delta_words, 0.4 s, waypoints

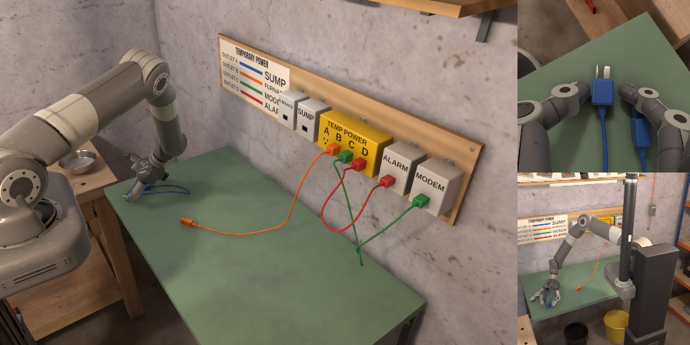R -473 864 1137, -63 78 2, -2 -4 100, 32, tips 0 -28 175, 30 122 159, 0 28 178, -30 125 157. Camera 887, 0 57 83, 100 1 0

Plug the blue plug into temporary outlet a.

R right 4 down 1 ccw 1 tipright 1 close 2t500502500i500503497m500501500
